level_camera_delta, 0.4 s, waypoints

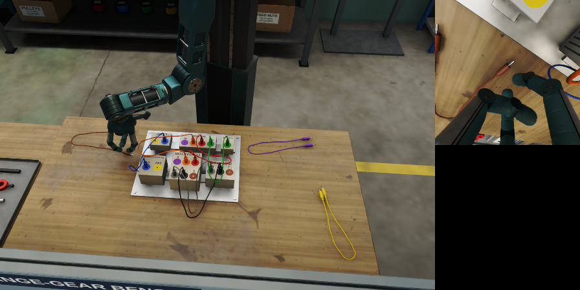R -339 976 792, -10 99 -13, -1 -13 -99, 27, tips 0 30 107, 15 9 152, -15 9 152. Base. Camera 1866, 0 77 63, 100 0 0

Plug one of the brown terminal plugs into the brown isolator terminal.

R498505499502502499488t500463526i505503484m495503484
